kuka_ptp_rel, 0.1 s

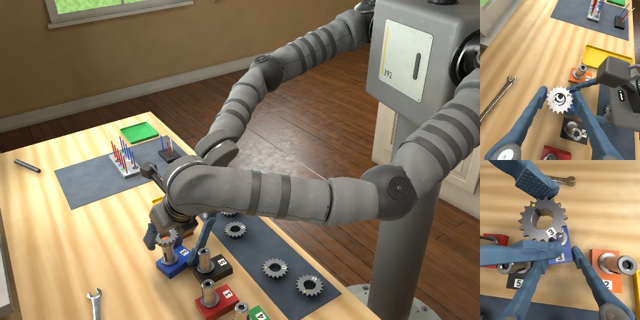R joints 75 -2 -92 53 -135 64 17, 708 119 22, 44 24 -87, 48 -88 0, 51. L joints 64 21 -41 53 -135 94 -78, 746 146 110, 24 -54 -81, -92 -40 0, 56. Camera 747 844 697, -21 -83 -52, -96 28 -5

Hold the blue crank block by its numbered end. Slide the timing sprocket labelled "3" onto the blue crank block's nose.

R: GRIP(41.1)
L: PTP_REL {A1 -0.04, A2 -0.14, A3 -0.02, A4 -0.04, A5 -0.04, A6 -0.12, A7 0.12}
L: GRIP(46.5)
